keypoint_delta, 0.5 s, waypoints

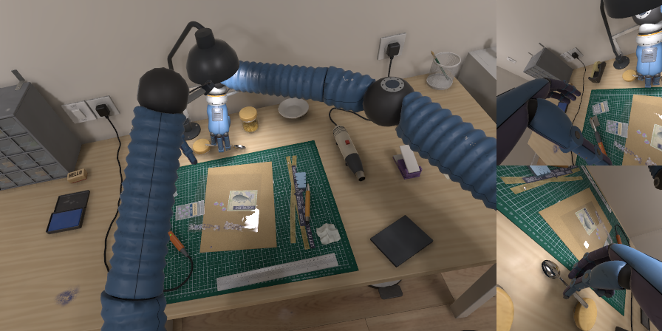R -209 781 754, -16 97 17, -1 17 -98, 17, tips 15 25 145, 24 58 142, 6 57 142, -8 32 70. L -269 541 518, 0 100 0, 79 0 -62, 116, tips 15 27 139, 23 -111 142, 6 -111 142, -11 -112 137. Camera 1574, -13 77 63, 99 16 0

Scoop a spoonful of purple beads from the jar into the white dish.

R449518445539452586534476606t500501500i500500500m500500500r500500500 L500500500500500500500499500
